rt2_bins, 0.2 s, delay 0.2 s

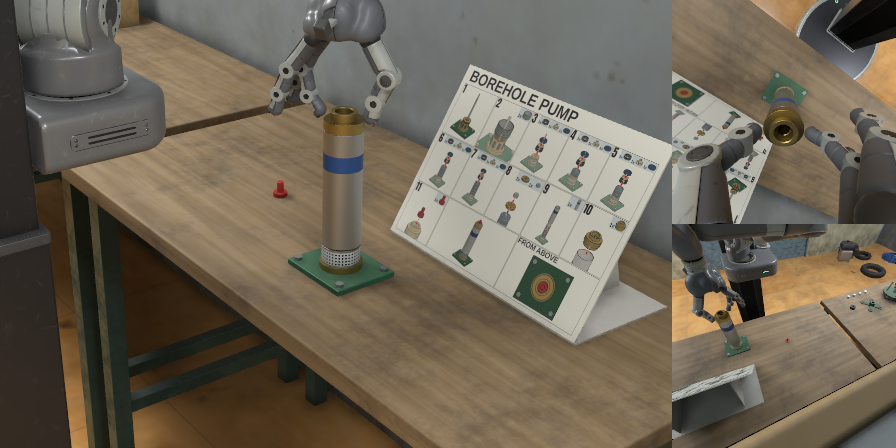R 392 -180 270, 0 0 -100, -49 87 0, 58, tips 0 -42 176, 30 95 176, 0 39 178, -30 95 176. Base. Camera -523 -1358 806, 55 71 -44, 80 -60 2

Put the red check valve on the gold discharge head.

0 128 128 132 128 128 128 140 128 128 128 128 132 126 128 128 128 128 137 121 128 128 128
